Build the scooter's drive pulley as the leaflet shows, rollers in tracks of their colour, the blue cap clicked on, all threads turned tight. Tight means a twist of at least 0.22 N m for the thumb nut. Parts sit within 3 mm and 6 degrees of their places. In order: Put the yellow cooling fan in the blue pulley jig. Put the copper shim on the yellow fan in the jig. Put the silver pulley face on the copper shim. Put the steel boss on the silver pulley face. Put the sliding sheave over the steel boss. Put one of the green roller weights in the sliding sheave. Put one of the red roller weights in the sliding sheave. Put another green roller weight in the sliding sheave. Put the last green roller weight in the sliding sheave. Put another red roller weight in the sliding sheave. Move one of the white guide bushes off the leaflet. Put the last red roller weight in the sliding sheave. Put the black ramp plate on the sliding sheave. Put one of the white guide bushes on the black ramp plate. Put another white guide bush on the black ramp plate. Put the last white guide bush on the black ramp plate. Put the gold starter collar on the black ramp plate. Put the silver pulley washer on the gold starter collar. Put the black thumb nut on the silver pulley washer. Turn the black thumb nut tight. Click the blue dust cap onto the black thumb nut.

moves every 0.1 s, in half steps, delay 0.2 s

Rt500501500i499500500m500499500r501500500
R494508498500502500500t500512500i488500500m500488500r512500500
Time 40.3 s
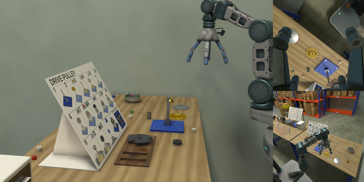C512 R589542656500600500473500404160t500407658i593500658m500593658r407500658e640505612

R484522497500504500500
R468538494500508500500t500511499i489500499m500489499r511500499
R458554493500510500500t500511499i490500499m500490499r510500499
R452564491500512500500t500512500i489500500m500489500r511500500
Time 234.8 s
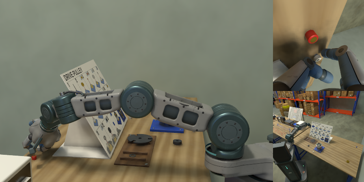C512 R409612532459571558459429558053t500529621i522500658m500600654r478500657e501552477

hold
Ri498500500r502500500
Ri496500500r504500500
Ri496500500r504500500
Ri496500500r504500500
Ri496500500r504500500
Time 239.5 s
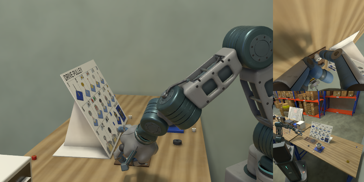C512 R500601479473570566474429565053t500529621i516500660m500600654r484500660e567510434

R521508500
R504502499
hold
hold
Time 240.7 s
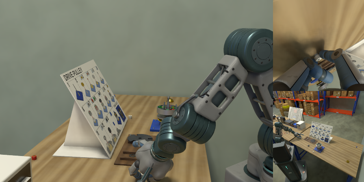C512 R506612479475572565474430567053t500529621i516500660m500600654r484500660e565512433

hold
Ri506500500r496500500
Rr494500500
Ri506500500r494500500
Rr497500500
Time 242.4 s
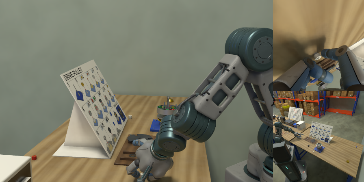C512 R506609478475572565474430567053t500529621i522500657m500600654r478500658e568511433

R500482500
hold
hold
hold
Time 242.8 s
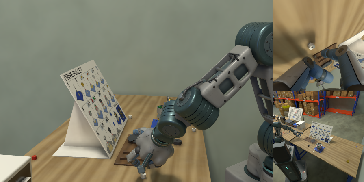C512 R506602478475572565474430567053t500529621i522500657m500600654r478500658e572509434

R474492502500498500500
R446482506500496500500
R413472511502492501500
R393468515502490501500
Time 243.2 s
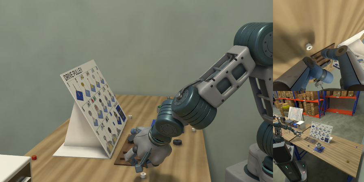C512 R501600479474572565473430567053t500529621i522500657m500600654r478500658e569509435

R381468520501488503500
R375470524501488503500
R375474526501486503500
R376480528501486503500
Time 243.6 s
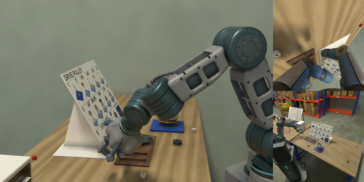C512 R477593483469571564469429563053t500529621i522500657m500600654r478500658e555512438

R377484533501486503500
R375490537501488503500e418540527
R377500539501488503500e417546531
R379508544501486503500e417548537
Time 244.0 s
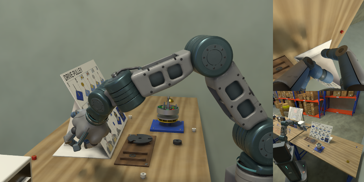C512 R451590490464570561464429560053t500529621i522500657m500600654r478500658e537519443

R383518552501486503500
R386528557501486503500
R395542562501486503500
R406550565501486504500
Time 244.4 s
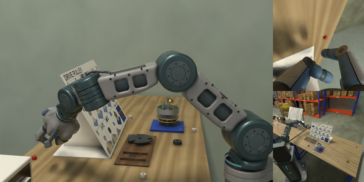C512 R427593500458570559459428556053t500529621i522500657m500600654r478500658e519531452

R430548556501488504500
R455538538501492503500
R478522518
hold
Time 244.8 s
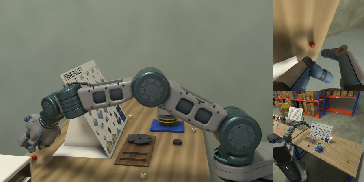C512 R412602512454569556456427552053t500529621i522500657m500600654r478500658e508542463

hold
hold
R499514502
R499528502
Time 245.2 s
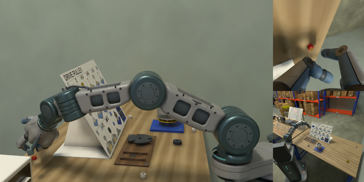C512 R411603512453568556456427552053t500529621i522500657m500600654r478500658e507543463

R499536502
R500534500
R500526500
R500520500
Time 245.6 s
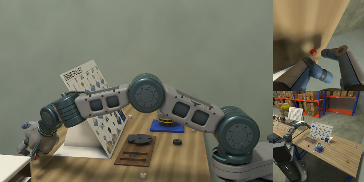C512 R411609513453568556456427552053t500529621i522500657m500600654r478500658e506545464

R500510500
hold
hold
Ri496500500r504500500
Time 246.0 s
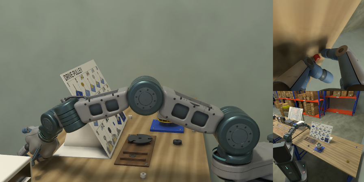C512 R411612513453568556456427552053t500529621i522500657m500600654r478500658e506546464

hold
Ri496500500r504500500
Ri496500500r504500500
Ri496500500r504500500
Ri495500500r505500500
Rr505500500
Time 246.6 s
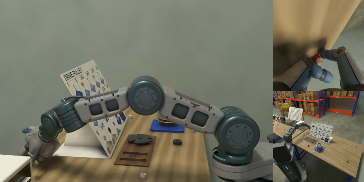C512 R411612513453568556456427552053t500529621i517500658m500600654r484500658e506546464

Ri495500500r505500499
Ri494500499r507500498
Ri494500498
R500502500r507500497
Ri494500497
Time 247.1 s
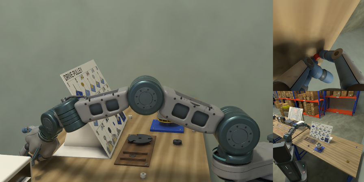C512 R411612513453568556456427552053t500529621i516500659m500600654r485500659e506546464

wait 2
R500498500
R500492500
R500484500
R500470500
R500456500
R500460500
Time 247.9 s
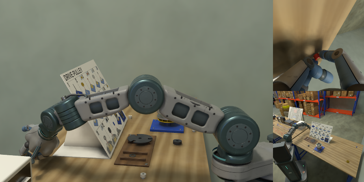C512 R411609513453568556456427552053t500529621i516500659m500600654r485500659e507545464

R500478500
R501496503500500500500
hold
hold
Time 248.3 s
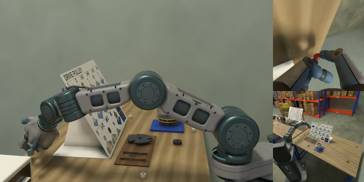C512 R411604513453568556456427552053t500529621i516500659m500600654r485500659e507542464

R519488487495498494500
R541474471490496491500
R565454453485494487500
R582446444481494481500
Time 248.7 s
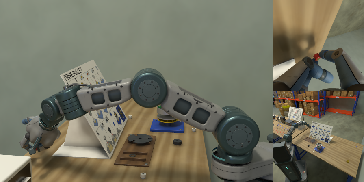C512 R414601510454571553453430553053t500529621i516500659m500600654r485500659e511538463

R591440442477492478500
R595438444477492480500
R596438446478492483500
R596438448480492483500
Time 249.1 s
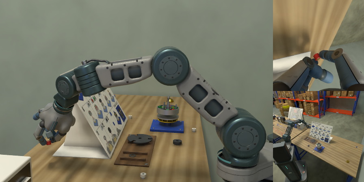C512 R433590498461583539442445559053t500529621i516500659m500600654r485500659e526521459

R596434452482490484500
R597432457483490486500
R598430461485492489500
R599428470485492489500e585474489
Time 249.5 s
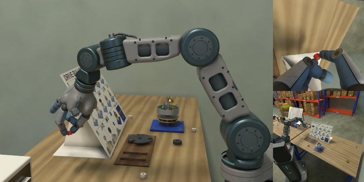C512 R453576487466591526433458561053t500529621i516500659m500600654r485500659e544510457

R602426483486494491500
R601426498488498492500
R601432519490504493500
R601442540490508491500
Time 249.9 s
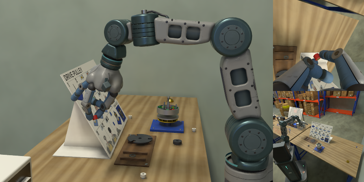C512 R474561482470594516429467562053t500529621i516500659m500600654r485500659e563505455

R602462557490512486500
R604486564489516480500
R607512552486518472500
R607526533483514467500
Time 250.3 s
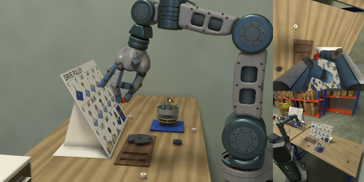C512 R495553492478597511432477569053t500529621i516500659m500600654r485500659e574504455

R589528517484510470500e507504513
R563524505486506477500e505504512
R533514502492504487500e500502508
R513506500
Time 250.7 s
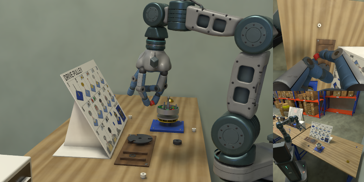C512 R514558496497600502435497576053t500529621i516500659m500600654r485500659e576505457

R502502501499500497500
hold
hold
hold
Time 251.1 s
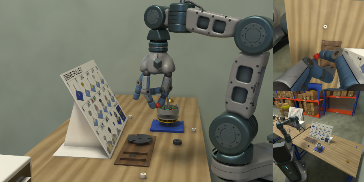C512 R516559496500600500435500576053t500529621i516500659m500600654r485500659e576505457

hold
B498500505
B495500513
B491500524
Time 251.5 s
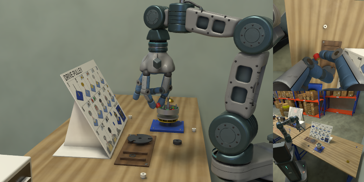C512 R516559495500600500435500576053t500529621i515500659m500600654r485500659e576505457

R501498498 B487500534
B484499542
B481499550
B477499556
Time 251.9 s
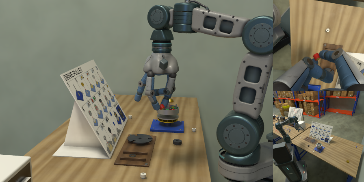C512 R520559489500600500428500569053t500529621i515500659m500600654r485500659e584505457

R502500501 B475499563
R502500501 B473498569
B471498574
B469498576
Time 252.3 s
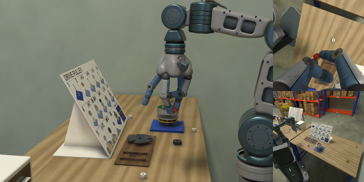C512 R530559478500600500416500554053t500529621i515500659m500600654r485500659e599505458

B469498578
B468498580
B468497580
B469497579
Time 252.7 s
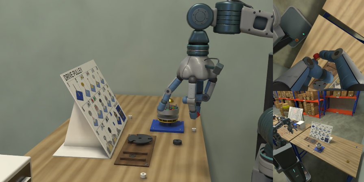C512 R546559467500600500406500533053t500529621i515500659m500600654r485500659e617505464

B470498575
B471498570
B473498568
B475498563
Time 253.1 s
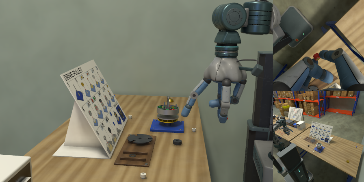C512 R563559460500600500400500510053t500529621i515500659m500600654r485500659e633505474

B478498555
B481499548
B484499540
B487499532
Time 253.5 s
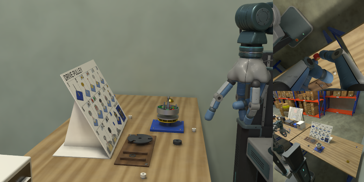C512 R576559458500600500400500492053t500529621i515500659m500600654r485500659e643505484

B491499523
R498500499 B495499513
R498500499 B496499503
B490499493
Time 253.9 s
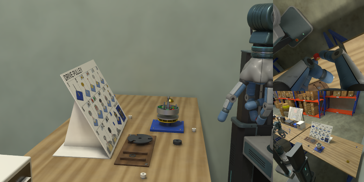C512 R582559458500600500401500485053t500529621i515500659m500600654r485500659e646505489

B477500480
B463501466
R496498507 B452502455
B445502451
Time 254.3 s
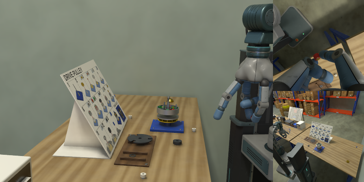C512 R577559470500600500401500490053t500529621i515500659m500600654r485500659e643505498

B442503448
B442503447
B446503452
B453502460
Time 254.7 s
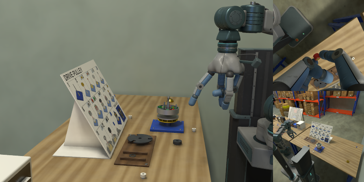C512 R567559505500600500400500505053t500529621i515500659m500600654r485500659e636505523

B464501470
B478501481
hold
R502502494
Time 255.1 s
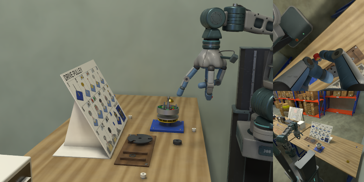C512 R563559529500600500401500514053t500529621i515500659m500600654r485500659e633505539

hold
hold
hold
hold
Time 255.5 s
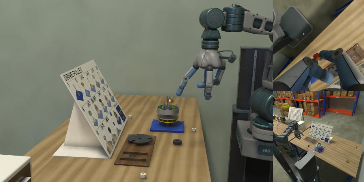C512 R563559529500600500401500514053t500529621i515500659m500600654r485500659e634505539

hold
hold
R486498519500490508500
R470498535500480519500e517500486
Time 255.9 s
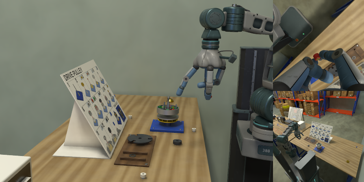C512 R563559528500600500401500514053t500529621i515500659m500600654r485500659e634505539

R458500554504470526500e521498479
R455502565512462529500
R448506580523452528500
R440512590533442523500
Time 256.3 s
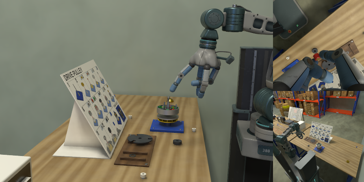C512 R555559538484599501402484493053t500529621i515500659m500600654r485500659e637505537

R440518592543436516500
R442524593550436507500
R447528590555436498500
R453530584555438490500
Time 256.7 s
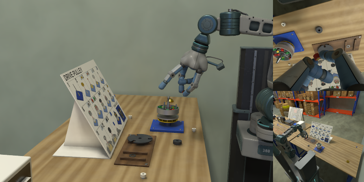C512 R543562557469594516417482448053t500529621i515500659m500600654r485500659e633504536

R459532579556440482500
R462534574556442475500
R466538569556444467500
R469538566556446463500
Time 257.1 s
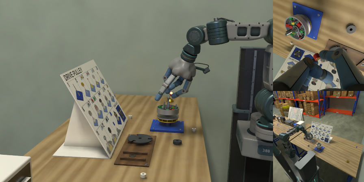C512 R534568575469587537448517416053t500529621i515500659m500600654r485500659e622504537

R472540563551448457500
R476540557550450453500
R479540554547452450500
R482542551546452447500
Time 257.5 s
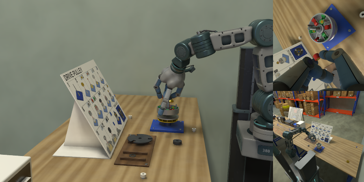C512 R529576589476579557492557418053t500529621i515500659m500600654r485500659e607506538

R487534542537462455500
R491524529527474467500
R495514515515486479500
hold
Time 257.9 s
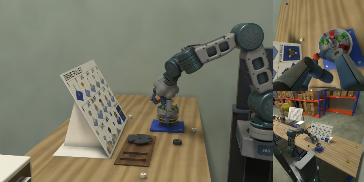C512 R526583598483569571534571439053t500529621i515500659m500600654r485500659e595510538

hold
hold
R501508509505500504500
R503516516511498505500
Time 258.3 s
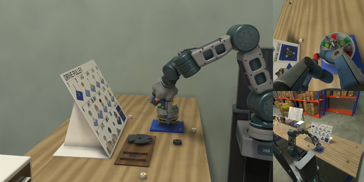C512 R526584598484568572538571441053t500529621i515500659m500600654r485500659e593510538

R504520514511498505500
R503518505507498504500
R500516500
R500512500502500501500
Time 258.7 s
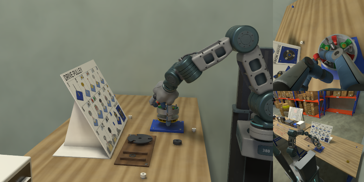C512 R526587601481562576536576446053t500529621i515500659m500600654r485500659e592511538

R500508500
R500504500
R500502500
hold
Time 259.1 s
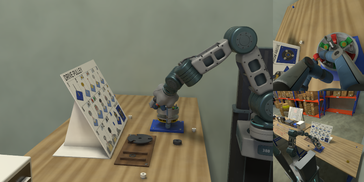C512 R526589601481562576536577447053t500529621i515500659m500600654r485500659e591512537

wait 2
Ri504500500r496500500
hold
Ri504500500r496500500
hold
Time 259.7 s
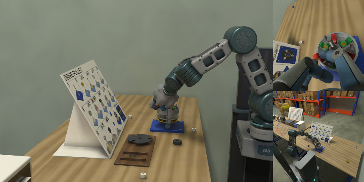C512 R526589601481562576536577447053t500529621i518500659m500600654r483500659e591512537

Ri501500499r499500499
hold
Ri500500499r499500499
Ri500500499
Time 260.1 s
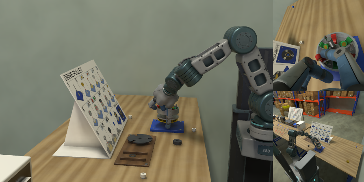C512 R526589601481562576536577447053t500529621i520500659m500600654r481500658e591512537

hold
hold
R498500506
R496500511
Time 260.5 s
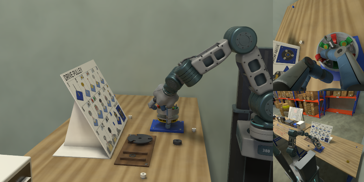C512 R526589601481562576536577447053t500529621i520500658m500600654r480500658e591512537

hold
R499498504
hold
hold
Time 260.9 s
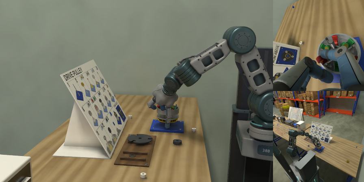C512 R526589603481562576536577447053t500529621i520500658m500600654r480500658e591512538

hold
Ri498500500r502500500
Ri496500500r504500500
Ri496500500r504500500
